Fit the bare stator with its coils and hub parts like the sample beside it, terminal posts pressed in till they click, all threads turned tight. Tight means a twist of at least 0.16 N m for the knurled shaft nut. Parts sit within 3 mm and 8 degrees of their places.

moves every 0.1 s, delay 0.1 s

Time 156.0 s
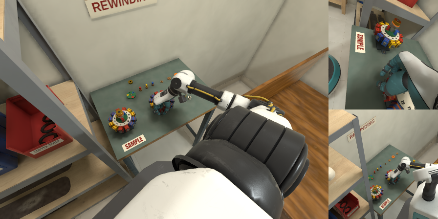C556 R495663355500599483400500499004t515533624i516561625m507544573r490541566l478540559e574602309 E455555

R499498506
R499498506
R499499505
R499499502
hold
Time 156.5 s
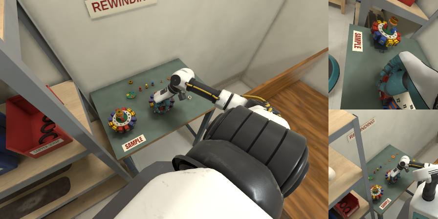C556 R495663358500598483400500499005t517533624i516561625m507544574r490540566l479539560e572603310 E455555

Rt498500500
hold
R499498497t497500500i499500501
R499497490
R498485490t497491500i499509500
R496462497t500491500
R494447510500502500500
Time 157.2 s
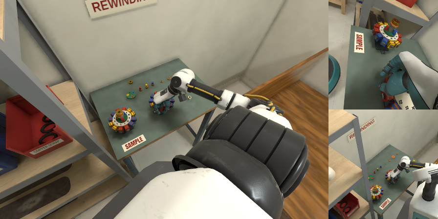C556 R495661355500599483400500499007t514531624i515562626m507544574r490540566l479539560e575600310 E455555

R491446523501507500500t502497500i500503500
R492451536502513500500
R497460545503519499500
R504469551504525499500
R512477552505529499500
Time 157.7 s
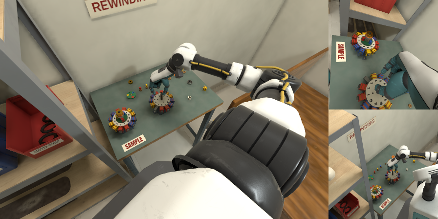C556 R493634372498599487402500521018t515523624i515570625m507544574r490540566l479539560e578580323 E455555

R520483550505532498500
R525489546505534497500
R528493541505534496500
R531495538505534495500
R535498535505534495500
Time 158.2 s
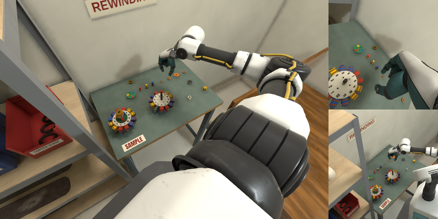C556 R505627397497600497431501572018t515523624i515570625m507544574r490540566l479539560e579574324 E455555

R537500531504534495500
R541503528503535494500
R544505525502535493500
R547509520501534493500
R550513515500534493500
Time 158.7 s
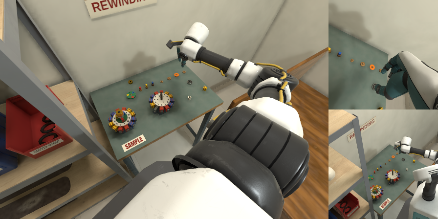C556 R527628413506600500486500599018t515523624i515570625m507544574r490540566l479539560e574586323 E455555

R553518510500533493500
R554525503499530494500
R551533496499525495500
R544541489499519496500
R535548486499513497500
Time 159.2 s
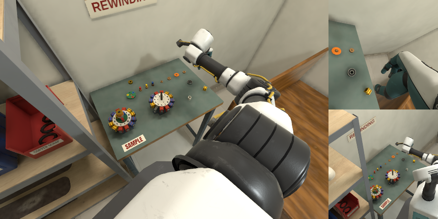C556 R554641416514599494539501592018t515523624i515570625m507544574r490540566l479539560e570594320 E455555

R525554486499508498500
R515552489500504499500
R506543493
R502529496
R499512498
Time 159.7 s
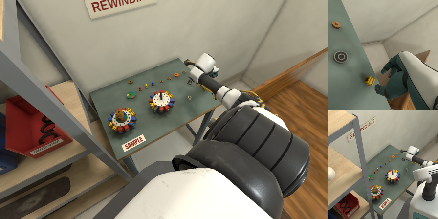C556 R564667411515599491548501588018t515523624i515570625m507544574r490540566l479539560e563605315 E455555

hold
hold
hold
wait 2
R500497498
R501497498
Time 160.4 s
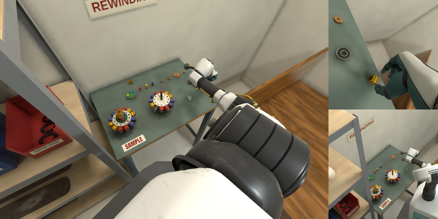C556 R564669411515599491548500588018t515523624i515570625m507544574r490540566l479539560e563606315 E455555

hold
R500498499
hold
R499499499
R499506500500501499500
R499514501t500502500i500499500
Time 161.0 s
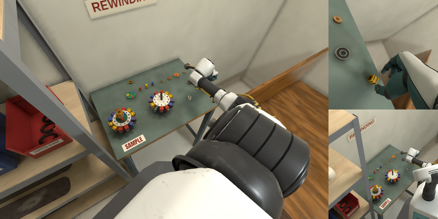C556 R564669411515598491548500588018t515523624i515570625m507544574r490540566l479539560e562606315 E455555

R498517501t500506499i500495499r500500499l500500499
R498515500t500505500i500496500r500500499l500501500
R499510499t500505500i500495500r499500500l500501500
R500505498r500500501l500500501
R500501499t499504500i500495500
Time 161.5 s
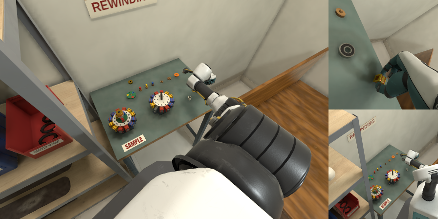C556 R564677411516598491549500587010t515529624i515565625m507544574r490540566l479540559e556609315 E455555

Rt500504500i501495500
Rt500502499i500497499r500500499l500500499
Rt501509497i501491497m500500498r500500497l500500498
R500496498t502515495i502485495m500500497l501500497
R500492497t502517495i503485495r500500497
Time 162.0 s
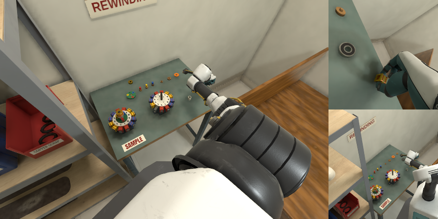C556 R564678412516598491549500587008t515531624i515562625m507544573r490540565l479539559e556609315 E455555

R503481487499499497500t502517495i503484495m500500497r500500497l501501497
R505471474497496493500m500500497r500500497
R503471462496492491500i502484494m500500497r500500497l500500498
R496478452495487489500m500500497r500500497l500500498
R487486445494482488500
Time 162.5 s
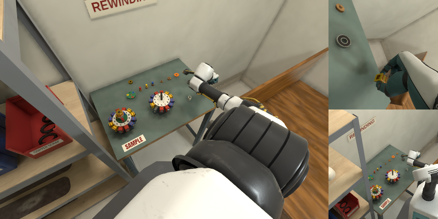C556 R566668400526596489541499591007t515531624i516562625m507544568r490540561l479540555e576601307 E455555

R477491441495478487500m500500497r500501497l500501498
R470493441497475489500
R463495444498473491500m500500497l500501498
R459496449498473493500
R455497452499472495500m500501498r499501499
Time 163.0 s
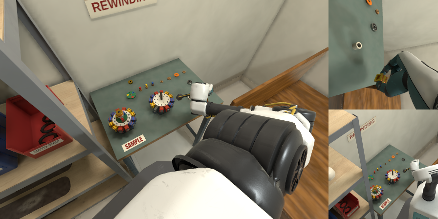C556 R552664371547588501499499600007t515531624i516562625m507544564r490541557l479541552e588598293 E455555

R451497456500471498500
R448497461500471500500
R445498466499471502500r500501499l500501499
R442498472497472505500
R441498479495473507500
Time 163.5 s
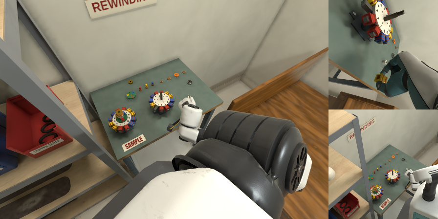C556 R526663352542587524450500587007t515531624i515562625m507545563r490542556l478542551e577616267 E455555

R439498487493473508500
R438499495491475509500
R438499505489478510500
R442498512488481510500
R455498518489487508500
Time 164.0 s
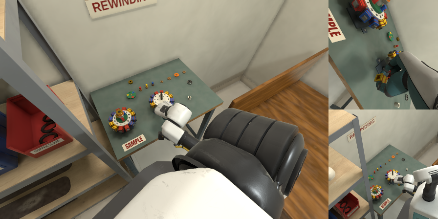C556 R497663348520595525420501560007t515531624i515562625m507545563r490542556l478542551e563625267 E455555

R470498517492493505500
R485498510496497503500
hold
hold
hold
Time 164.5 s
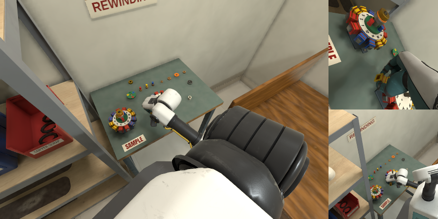C556 R484662354509598516413500549007t515531624i515562625m507545563r490542556l478542551e555628279 E455555

hold
hold
R498500500
R498501500
hold
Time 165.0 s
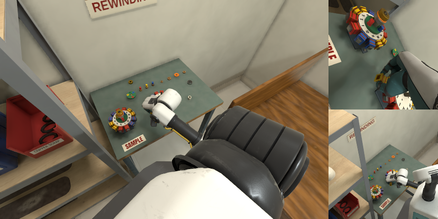C556 R484663354508598516413500549007t515531624i515562625m507545563r490542556l478542551e555628279 E455555

hold
hold
R501498502
R503497505501500501500
R504498507
R504499508t503513496i502488496r500501500
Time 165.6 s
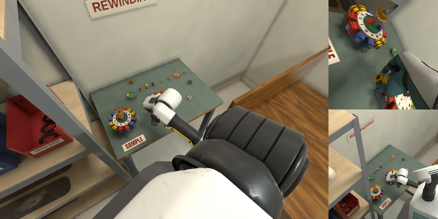C556 R485663356508598517413498549007t515531624i515562625m507545563r490542556l478542551e557626281 E455555

R504499508t501504499i501496499r500501500
R503498507t500499500i500501500r500499500
R501499504t499497500i500503500r500499500
R500499502t499495500i499505500
R499499499t499494500i499506500m500498503r500499504l500498504
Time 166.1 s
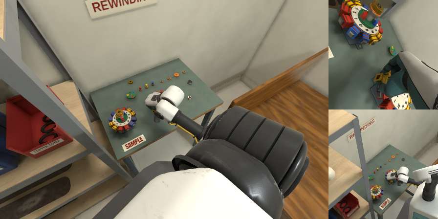C556 R486663359508598517413498549010t516529624i516564625m507545563r490542556l478542551e559624284 E455555

R497499497i500504500m500499506l500499503
R495499494t500498500r500499507l501498506
R494498492499500499500t500506500i500495500m499500509r500499507l501498506
R494499491t500506500i500496500
R494499491499500499500i500495500
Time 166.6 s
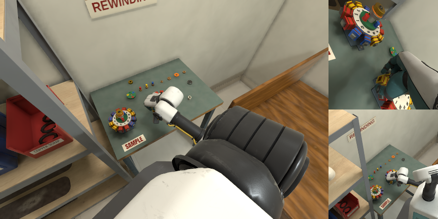C556 R485663357508598516413499549014t515527624i515567625m506543572r490540564l479539558e556626281 E455555

R496499494t500504500i500495500
Rt500502499i500497499
Rt501508498i501492498m500500498r500501498l500501499
Rt500502499i500497499m500500499r500501500l500501500
R500499501t500507498i501492498m500500498r500500499l500501499
